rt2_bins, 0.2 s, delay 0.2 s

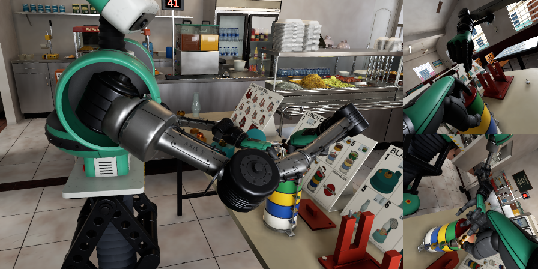R 512 -63 264, 20 30 -93, -62 78 12, 5, tips 15 32 125, 16 61 125, 6 44 75, -10 40 66, -22 39 59. L 457 9 195, 30 -45 -84, -72 47 -51, 29, tips 15 -16 125, 15 -78 125, 6 -43 74, -10 -41 66, -22 -39 59. Base. Camera 85 -799 646, 17 92 -35, 98 -17 2

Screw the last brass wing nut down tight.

0 129 128 128 126 150 64 240 128 128 128 128 128 128 128 128 128 128 128 128 128 128 128 128 128 128 128 128 128 218 128 128 128 128 128 128 128 128 128 128 128 128 128 128 128 128 128 128
